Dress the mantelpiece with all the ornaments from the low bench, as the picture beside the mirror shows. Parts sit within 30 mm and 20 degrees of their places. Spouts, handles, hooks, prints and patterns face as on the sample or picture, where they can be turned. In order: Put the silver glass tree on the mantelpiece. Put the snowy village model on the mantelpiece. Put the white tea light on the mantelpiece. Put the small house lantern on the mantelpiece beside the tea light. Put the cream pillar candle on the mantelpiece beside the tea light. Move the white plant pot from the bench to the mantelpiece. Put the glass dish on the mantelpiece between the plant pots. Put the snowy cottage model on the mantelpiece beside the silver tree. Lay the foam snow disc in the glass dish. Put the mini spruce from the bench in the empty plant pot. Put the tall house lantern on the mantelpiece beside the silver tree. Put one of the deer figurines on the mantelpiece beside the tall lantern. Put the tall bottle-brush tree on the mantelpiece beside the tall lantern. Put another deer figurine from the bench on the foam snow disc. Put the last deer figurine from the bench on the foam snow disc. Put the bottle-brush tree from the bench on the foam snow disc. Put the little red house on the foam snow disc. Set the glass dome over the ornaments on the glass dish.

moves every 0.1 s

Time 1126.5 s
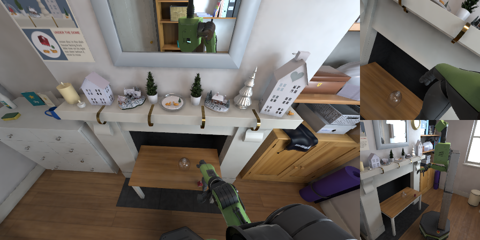C544 R527665317491598518488481597096t515488623i523603625m506606625r490540566e563630219 E486545

B549501526
B553501527
B549501525
B540501522
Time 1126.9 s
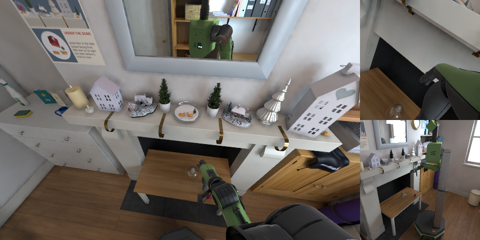C545 R528666315491598517488482598096t515488623i523603625m506606625r490540566e564629214 E486545

B526500514
hold
hold
hold
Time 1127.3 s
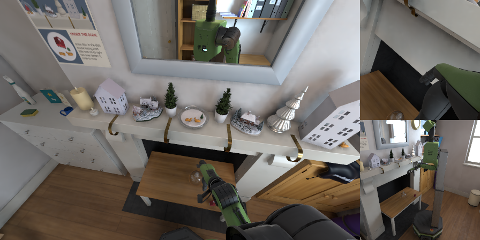C545 R528666316492598517488482598096t515488623i523604625m506606625r490540566e564630216 E486545

hold
hold
hold
hold
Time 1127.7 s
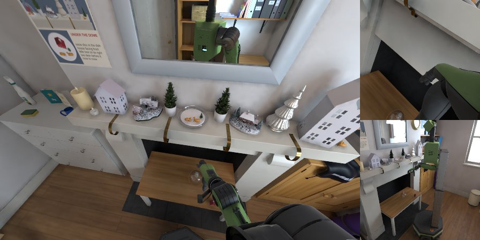C545 R528666316491598517488482598096t515488623i523604625m506606625r490540566e564630216 E486545

hold
hold
hold
R499503501
